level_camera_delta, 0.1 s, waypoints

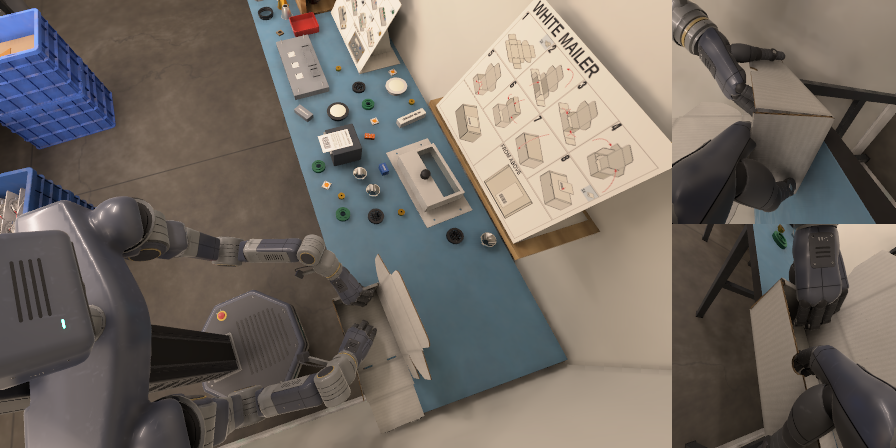R 36 1005 21, 17 98 -10, 37 3 93, 96, tips 15 -12 123, 21 100 125, 4 107 125, -13 107 122, -28 104 102. L 61 996 174, 63 77 11, -26 8 96, 7, tips 13 -36 124, 21 -57 125, 4 -58 125, -13 -57 122, -28 -57 110. Base. Camera 1824, -2 93 38, 100 2 0

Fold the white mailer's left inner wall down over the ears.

R497512502494497504500t500500500i506493502m500500500r500500500l500500500 L502514503500501500493t502496499i500500499m500500500r500501500l501501500 B500500500
